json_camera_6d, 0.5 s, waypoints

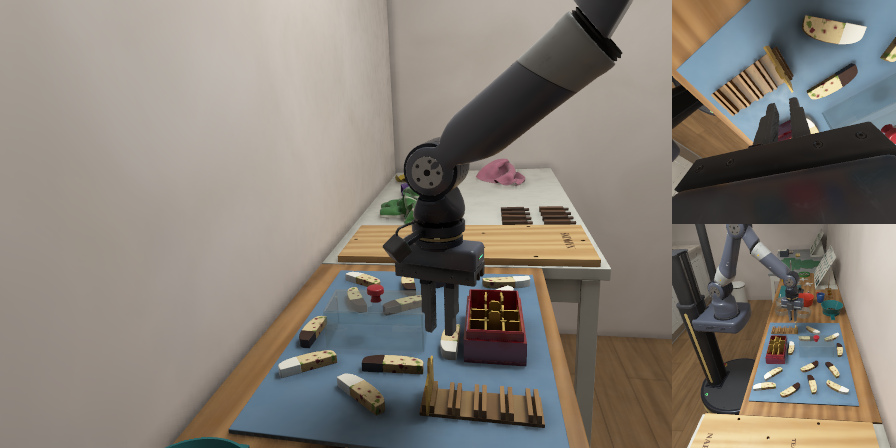R 147 140 734, 8 96 28, -86 -8 51, 18. Base. Camera 463, -8 -96 -27
{"arm": {"position": [0.147, 0.140, 0.734], "rotation": [-0.512, 0.279, -0.812, -0.856, -0.080, 0.512], "gripper": 0.018}, "base": [0.000, 0.000, 0.000]}

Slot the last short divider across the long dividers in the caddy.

{"arm": {"position": [0.125, 0.154, 0.709], "rotation": [-0.279, 0.283, -0.918, -0.958, -0.013, 0.287], "gripper": 0.018}, "base": [0.000, 0.000, 0.000]}
